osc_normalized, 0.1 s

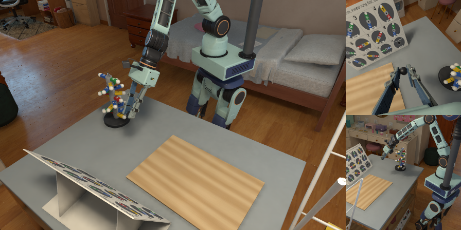R 627 212 1056, 54 10 -83, 20 -98 0, 23. Base. Camera 892 942 1641, -42 -66 -63, -84 55 -2

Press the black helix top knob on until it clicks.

[-0.016, -0.094, 0.057, 0.002, 0.000, -0.116, 1.00, 0.000, 0.000, 0.000]
